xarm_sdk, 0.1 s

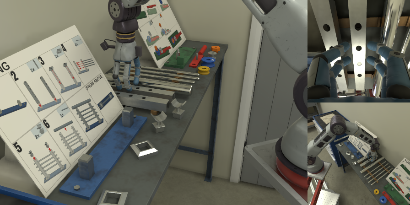R 551 -560 56, 0 1 -100, -64 -77 -1, 36, tips 18 -26 147, 18 26 147, -18 26 147, -18 -26 147. Base. Camera 819 445 539, -30 -83 -47, -94 34 0
arm.set_servo_cartesian([550.8, -560.3, 55.8, -179.6, 0.2, -39.6])
arm.set_gripper_position(240)
arm.move_thumb(18.4, -25.9, 146.8)
arm.move_index(18.4, 25.8, 146.6)
arm.move_middle(-18.4, 25.8, 146.6)
arm.move_ring(-18.4, -25.7, 146.6)
base.move(0.0, 0.0, 0.0)

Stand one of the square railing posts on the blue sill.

arm.set_servo_cartesian([550.4, -561.2, 43.8, -179.6, 0.2, -39.1])
arm.set_gripper_position(242)
arm.move_thumb(18.4, -25.8, 146.6)
arm.move_index(18.4, 26.1, 146.4)
arm.move_middle(-18.4, 26.1, 146.4)
arm.move_ring(-18.4, -26.1, 146.4)
base.move(0.1, 0.1, 0.0)
